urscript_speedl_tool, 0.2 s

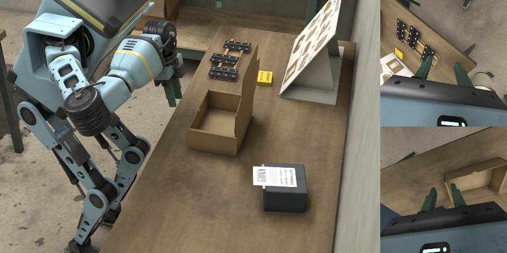R -42 946 1400, 19 98 -7, 35 0 94, 35. L 114 999 2141, 1 87 -50, -3 50 87, 54. Base. Camera 1119, 0 60 80, 100 0 0

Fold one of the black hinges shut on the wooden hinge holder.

speedl(in_tool([0.000, 0.000, 0.000, 0.00, 0.00, 0.00]), a=5) # right
rq_move(173) # right
speedl(in_tool([0.000, 0.000, 0.000, 0.00, 0.00, 0.00]), a=5) # left
rq_move(129) # left
set_base([-0.034, -0.034, -0.33])
